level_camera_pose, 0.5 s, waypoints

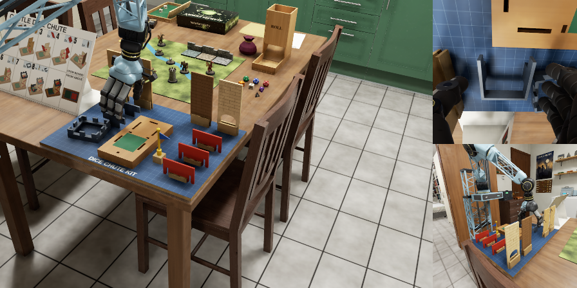R -277 762 1335, -18 98 5, -45 -3 -89, 116, tips 0 -70 176, 30 70 178, 0 70 178, -30 70 178. Base. Camera 855, 3 57 82, 100 -5 0
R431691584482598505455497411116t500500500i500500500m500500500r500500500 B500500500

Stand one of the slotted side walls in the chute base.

R432673585482598504455496411086t500511500i500478500m500479500r500478500
